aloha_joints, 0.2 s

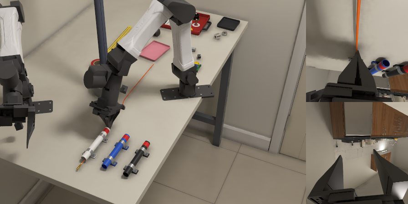R joints 3 -45 164 -10 91 -10, 355 -298 910, 95 2 -31, -8 98 -18, 75. L joints 66 8 122 26 102 26, 214 -6 814, 34 -27 -90, 61 79 -1, 0. Camera 1327 -48 1836, -76 13 -64, 17 99 1
[1.149, 0.134, 2.137, 0.461, 1.773, 0.447, 0.00, 0.048, -0.791, 2.858, -0.181, 1.596, -0.179, 1.00]

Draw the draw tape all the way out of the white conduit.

[1.149, 0.134, 2.129, 0.469, 1.772, 0.447, 0.16, 0.048, -0.791, 2.858, -0.181, 1.596, -0.179, 1.00]
